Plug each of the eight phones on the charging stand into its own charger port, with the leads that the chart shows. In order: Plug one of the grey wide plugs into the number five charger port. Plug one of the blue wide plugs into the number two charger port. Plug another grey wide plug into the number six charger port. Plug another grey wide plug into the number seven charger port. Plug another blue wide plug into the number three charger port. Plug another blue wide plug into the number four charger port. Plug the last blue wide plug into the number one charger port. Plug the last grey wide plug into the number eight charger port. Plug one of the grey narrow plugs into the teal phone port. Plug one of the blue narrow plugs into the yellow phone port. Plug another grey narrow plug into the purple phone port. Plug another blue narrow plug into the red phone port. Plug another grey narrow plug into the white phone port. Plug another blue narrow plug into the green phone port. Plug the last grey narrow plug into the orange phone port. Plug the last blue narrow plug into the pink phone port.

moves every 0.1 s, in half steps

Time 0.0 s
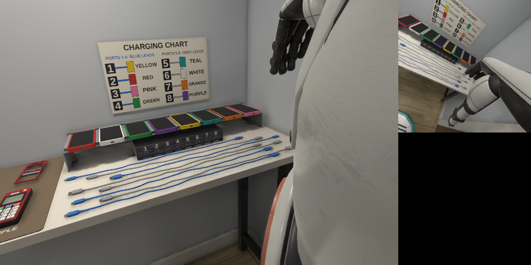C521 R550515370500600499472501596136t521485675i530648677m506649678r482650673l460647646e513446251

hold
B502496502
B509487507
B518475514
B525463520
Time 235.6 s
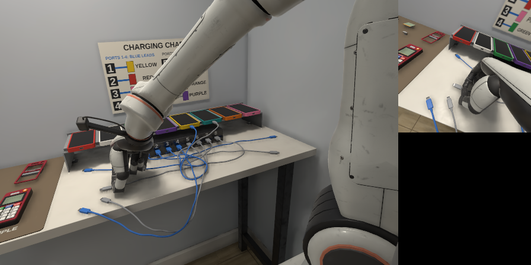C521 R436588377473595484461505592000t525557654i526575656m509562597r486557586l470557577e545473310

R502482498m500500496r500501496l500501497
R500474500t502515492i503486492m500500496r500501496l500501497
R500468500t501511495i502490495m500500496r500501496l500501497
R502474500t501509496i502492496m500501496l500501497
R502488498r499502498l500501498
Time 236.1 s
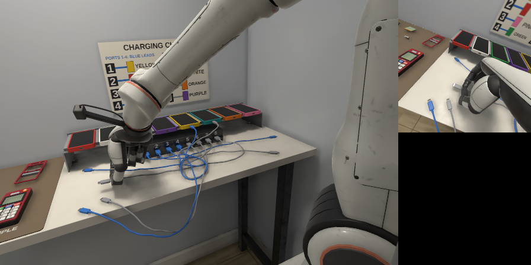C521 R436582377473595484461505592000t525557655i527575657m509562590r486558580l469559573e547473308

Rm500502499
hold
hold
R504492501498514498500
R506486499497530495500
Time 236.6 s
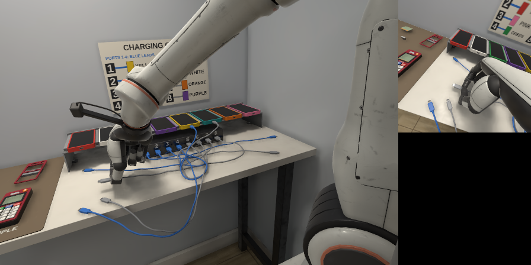C521 R436581377474595485468506594000t525557655i527575657m509564589r486560579l469559572e548473308

R506482499497538495500t501510495i501490495r500502500
R508482502497538495500t501512494i501489494
R508484502495536493500t501514492i502487492
R508484502495536493500t502516491i503485491
R508484502495538493500t503518490i504483490
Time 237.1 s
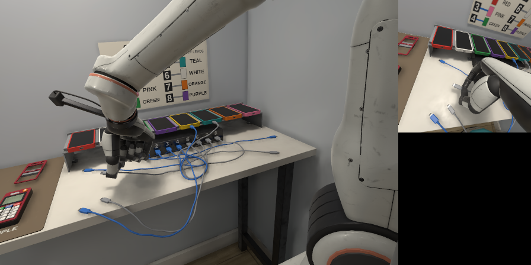C521 R438576377474596491503510599000t525557655i527575657m509564589r486562579l469559572e546473308

R508486502495538495500t503520489i504482488
R510486502493538494500
R512486503493536494500i504481488
R513484505493536494500
R513486507493536496500
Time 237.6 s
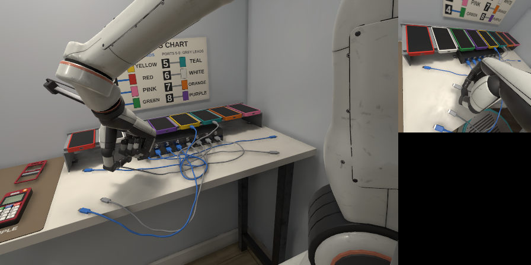C521 R441572378475597495537515592000t525557655i527575657m509564589r486562579l469559572e540474310

R515486507493538496500
R516486510493538496500
R520486513493536496500
R524488513492536498500
R527488516492536498500
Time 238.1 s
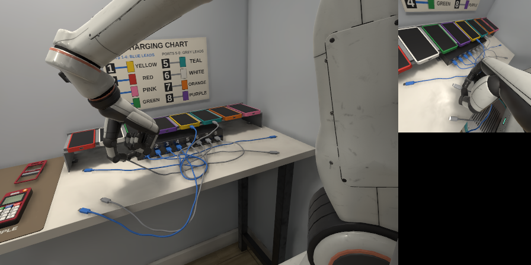C521 R446569382475597497567519572000t525557655i527575657m509564589r486562579l469559572e535474313

R532488522492536498500
R547490535494536499500
R561494547494534501500
R573496557494530501500
R579500567496524499500
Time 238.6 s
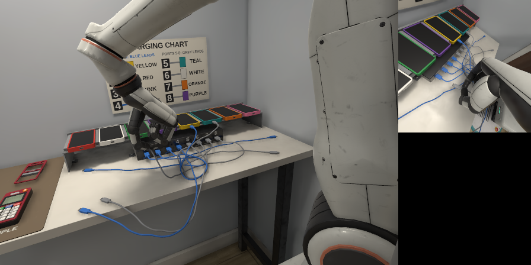C521 R461567393474597500585523547000t525557655i527575657m509564589r486562579l469559572e534475316

R582502574496522499500
R573502578498520500500
R543504581498516500500
R515506581500510498500
R493506566
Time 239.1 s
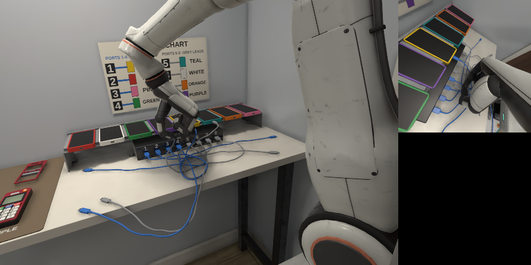C521 R472569415474596500591525534000t525557655i527575657m509564589r486562580l469559572e532476324

R486502546
R487500530
R491500521502500500500
R496498509
Rt502517491i503484490m500500499r500500499
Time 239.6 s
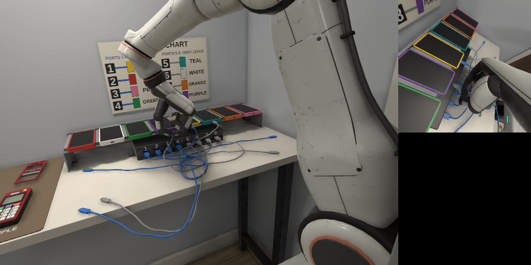C521 R470569421474597501591524534000t525557655i527575657m509564589r486562579l469559572e527479330

Rt501512493i502488493m500500498r499501498l500501499
Rt501510494i502490494m500500499
Rr499500500l501500500
Rm500500501l501499501
hold
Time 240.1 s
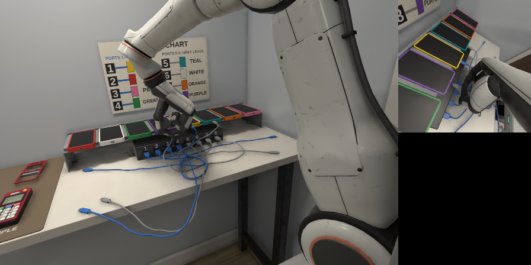C521 R470569421474597501591524534000t525557655i527575657m509564588r485561579l468560571e527479330

hold
hold
R500496502500500498500
R497494505501500496500
R496496507
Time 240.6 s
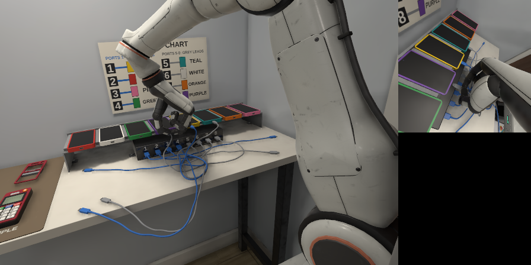C521 R469568422476597501591522534000t525557655i527575657m509564588r485561579l468560572e526479331

R499498506
R501500504
R501498504502500500500
R499498504
R499498504
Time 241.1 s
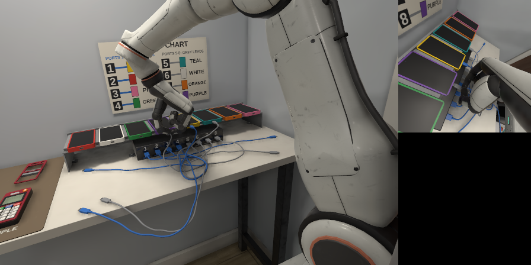C521 R469569423476597502591522534000t525557655i527575657m509564588r485561579l468560572e525480331

Rt501512493i501488493
Rt502514492i502487492
Rt502516491i503485491
Rt502518490i502483489
Rt502520489i501481488
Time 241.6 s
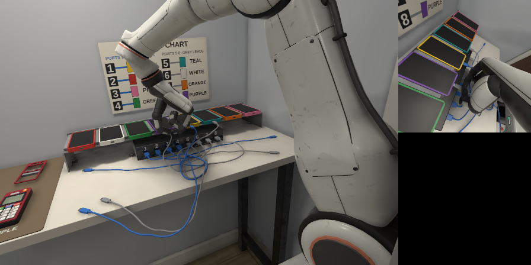C521 R468569423476597502591522534000t524558655i528575658m509564588r485561579l468560572e525480332

Rt503515492i502485491r500500499
R502496500t502511494i501489494m500500499r500501499l500501499
R502496498500500498500t503510494i502490494
R502496500500500500500m499500500l501500500
R499496504499502506500m500500501l501499501
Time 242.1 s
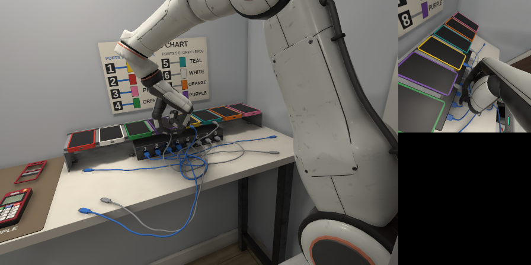C521 R468568424476597502591522534000t523557655i526575658m509564588r485562578l468560571e525480332

R497496505502502500500t503511494r500499501
R494496507507500487500t503513493i502488493
R494498507504498491500t503515492i503486491
R496500509497498503500t504517491i504484490
R499498512496500507500t504518490i504482489
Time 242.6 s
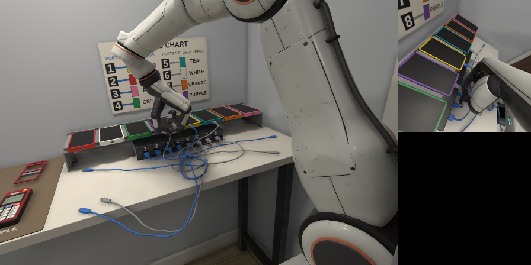C521 R468568424478598503592519534000t523558655i526575658m509564588r485561579l468559572e523481333

R498498510500500502500t504520488i504481487
hold
Ri504480487
hold
hold
R500496502i504481487m500500501l500500501
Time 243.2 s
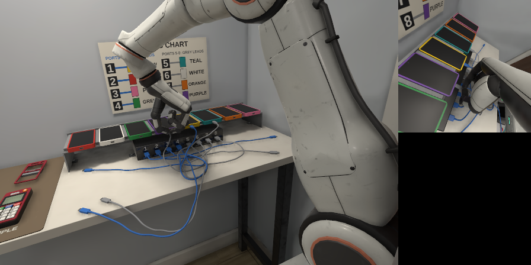C521 R468568425478597502592520534000t523558656i527575658m509564588r485561579l468559572e523481333

R502496498t503511493i502489492m500498505r500499502l501499502
R503498497t502498498i500502497m500495508r501495507l502497507
R503496497t502499499i500502499m499500510r500498509l502497510
R503484495t501493500i499508500m499500507r500499507l501498508
R506470491t500488501i498513501m500500504r500500503l501499505
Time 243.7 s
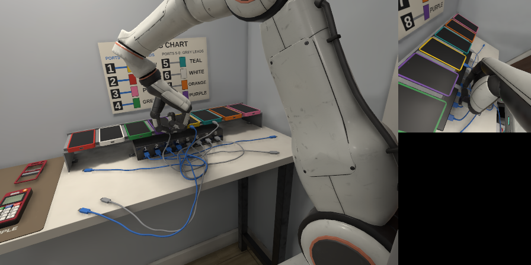C521 R468567424478597503592520534000t525555654i526579656m509562599r486558589l470556582e524480333

R509458477t500486501i498513500m500500503r500500503l500500503
R506452462502496498500t500491500m500500503r500500503
R478460450509486498500m500500503r500500503
R445476445515478497500m500500503l501500500
R424492444519472498500
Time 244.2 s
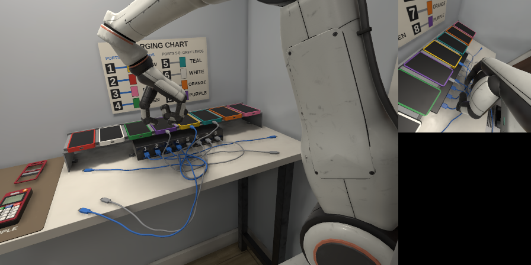C521 R463557414478597507588517544014t524542655i524592657m509561604r486557593l469556585e528477324

R421500450519472498500r500500501
R418500453518472500500
R416502453520470504500
R418510455519472506500
R417522457517472506500
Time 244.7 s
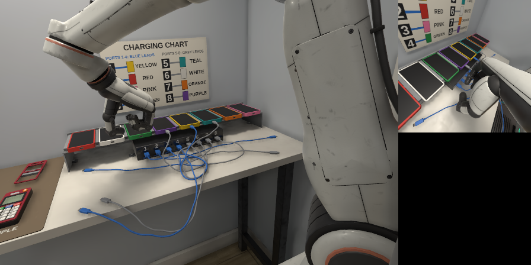C521 R439558402475595519573506568014t524542655i524592657m509561605r486557594l470556584e526477318

R423542470515476505500
R431558480513480507500
R444566492509486506500
R459568501505490505500
R474556505503494505500
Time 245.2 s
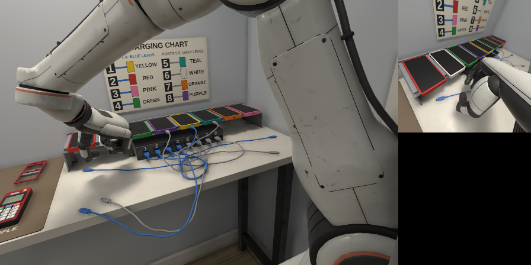C521 R421573398469592524561500580014t524542655i524592657m509561605r486557594l470556584e516480319

R485540505
R493520505
hold
hold
hold
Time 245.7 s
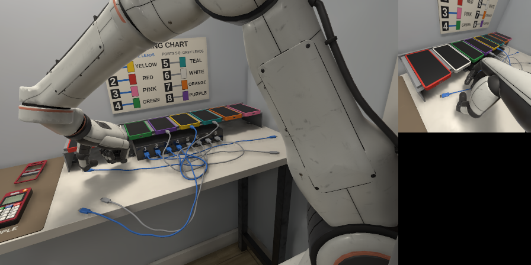C521 R419579398467591524560500580014t524542655i524592657m509561605r486557594l470556584e513482320

hold
hold
R494526507
R489552514
R489550514
R492526508
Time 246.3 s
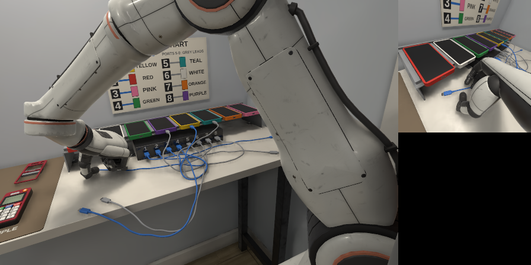C521 R417587401468592524560500580014t524542655i524592657m509561605r486557594l470556584e508484322

R497508503
hold
Rt500502501i500498501
R502506498t500504501i500496501
hold
Rt499503500i500496500
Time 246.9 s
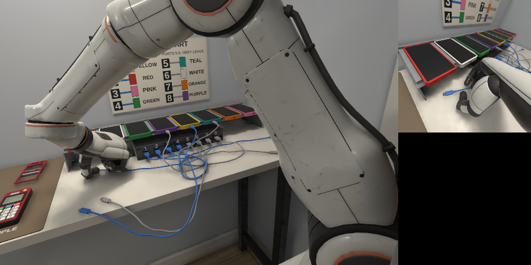C521 R416588401467591524560500580008t525545654i525588656m509561605r486557594l470556584e508485323

Rt499502500i500496500
Rt499502500i500496500
Rt499502501i500496501
Rt499503501i500496501
Ri500496501
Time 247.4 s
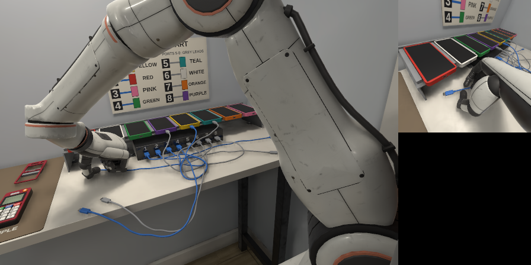C521 R416588401467591524560500580002t525548654i526582656m509561605r486557594l470556584e508485323

Rt499503500i500495500
Rt499503500i500495500
Rt499503500i500495500
Rt499503501i500496501
Rt499503501i500496500
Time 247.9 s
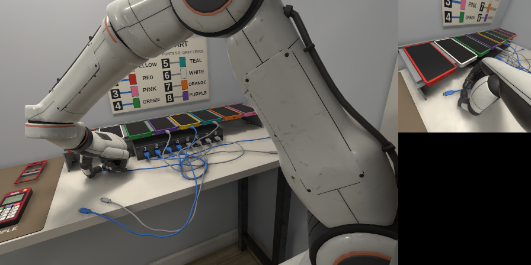C521 R416588401467591524560500580000t525553654i526576657m509561605r486557594l470556584e508485323

Rt499504501i500496500
Rt499504500i501495499
Rt499504500
Rt499504500
R502506500t499501499i500498498
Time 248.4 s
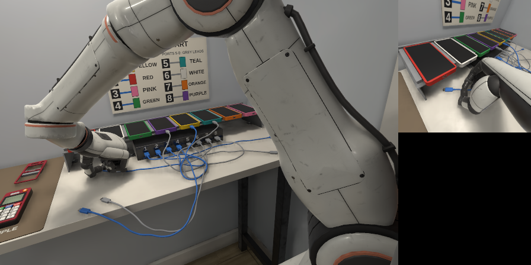C521 R416588401467591524560500580000t526556655i527573657m509561605r486557594l470556584e508485323

Rt499503498i500495497m500500497r500500497l500500498
Rt499506497i501493496m500500495r500500496l501500496
Rt500506498r500500496
R503504497m500500495r500500496l501501496
R509502488m500500496r500500496l501501496
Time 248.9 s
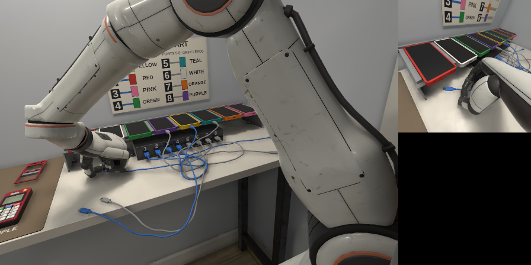C521 R416588401467591524560500580000t526555654i527573657m509562599r486557589l470556580e508485323

R514502474m500500496r500501496
R518500467m500500496r500501496l500501497
R518498465m500500496r500501496l500501497
R518496465m500500496r499501496l500501497
R515494469
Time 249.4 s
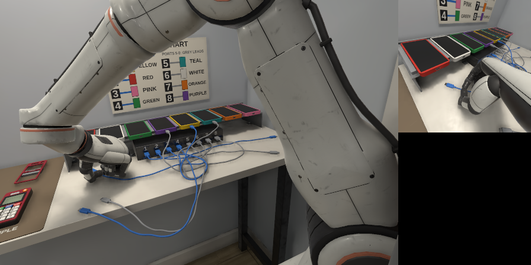C521 R420587393467591524560500580000t525555655i527573657m510562593r486558582l470558575e512482319

R512496482t500503498i501498497m500500501r500500501l501499501
Rt499498499i499506499m500497505r500500505l500499502
Rt499494500i499511500m499500509r500499506l501498508
Rt499493501i498511501m499500507r500499510l500499506
Ri499506501m500500505l500499505
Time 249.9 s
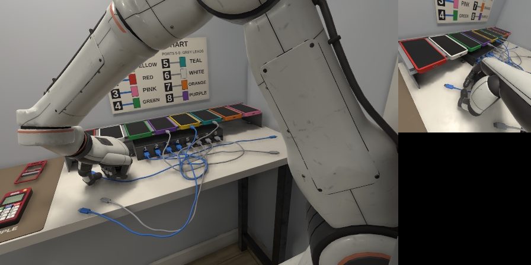C521 R421587391467591524560500580000t524551654i526583657m509561600r486557589l470556581e513481318

Rm500500503r500500503l500500503
Rm500500503r500500501
R502496498500498500500t500499500i500501500m500501503l501500502
R502486500498486500500
R502478502495476497500m500501502
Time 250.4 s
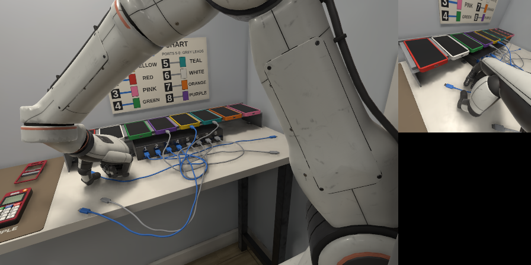C521 R421586391467592522556500583004t524548655i525586657m509561605r486557594l470556584e515481318

R501474504495472497500
R499474506495470497500
R495476505495470495500
R490482506495472495500
R482486506495470495500
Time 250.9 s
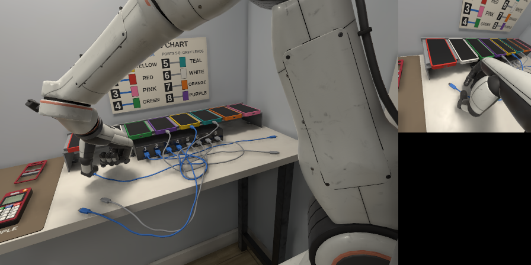C521 R418581392467594506529504596004t524548655i525586657m509561605r486557594l470556584e522478318

R482488506495472495500
R489492504497484497500
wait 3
Rt500501500i500498499
hold
Ri500499500
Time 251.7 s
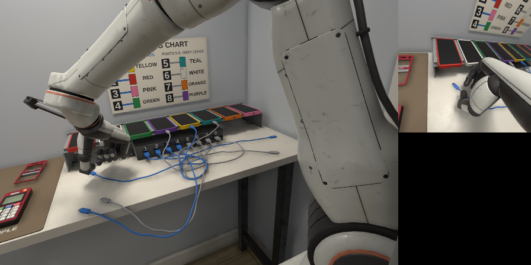C521 R416580392469595501519505598004t524548655i525585657m509561605r486557594l470556584e522478319

hold
hold
R504498499500514500500
R505498497500528500500
R503500497500534500500
R502500498500534500500
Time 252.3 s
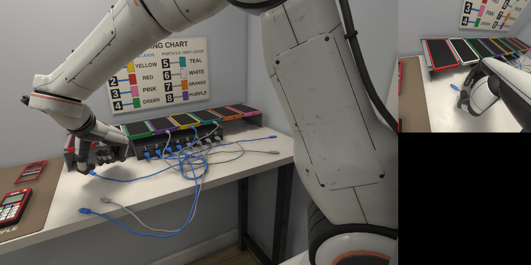C521 R417580392470595508539505592003t524549655i525585657m509561605r486557594l470556584e518479319

R504498499500534500500
R504498499500532500500
R502500498500520500500
hold
hold
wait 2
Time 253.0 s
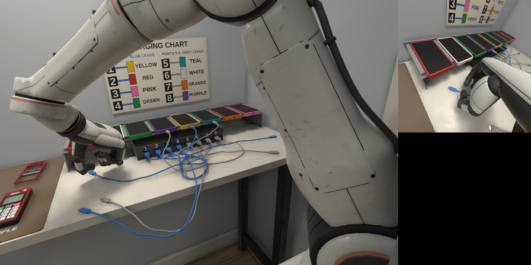C521 R417580392471595513555505583003t524549655i525585657m509561605r486557594l470556584e513482320

R492526506
R485550511500498500500
R488548510
R493528505
R500514500
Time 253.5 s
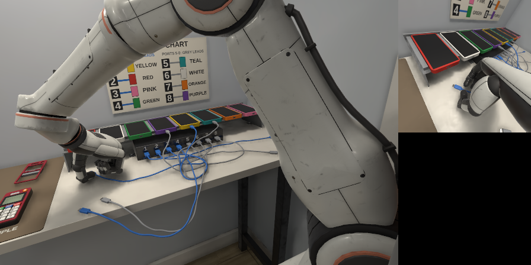C521 R415588394471595513554505584002t524549654i526584655m509561606r486557594l470556584e508485322

R500512498t500502500i500499501
Rt500504501i500497502
hold
Rt500503501i500497502
Rt499503500i500496501
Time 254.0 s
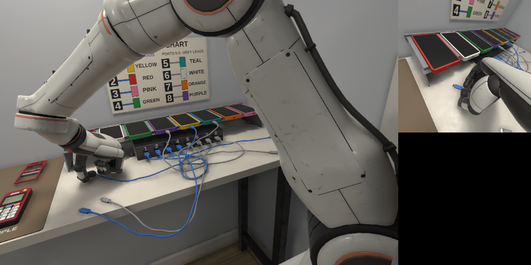C521 R414588394471595514554504584000t525553654i526580656m509561606r486557594l470556584e507485322

hold
Rt499503500i500496501
Ri500497501
Rt500502501i500497501
Rt500503501i500497501
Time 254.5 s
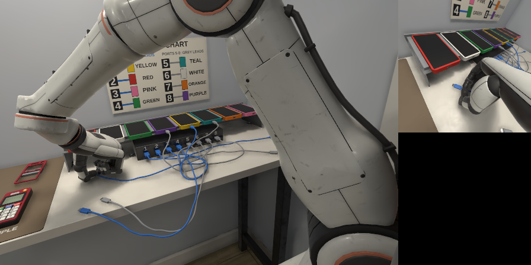C521 R414588394471595513554505584000t525556654i527575656m509561605r486557594l470556584e507485322

Rt500499501i500501501
Rt501506497i501494497m500501498r500501498l500500498
Rt502513493i503487493m500499495r500500496l500500496
Rt502518491i503483490m500499495r500500496
Rm500500495r499500496l501501496
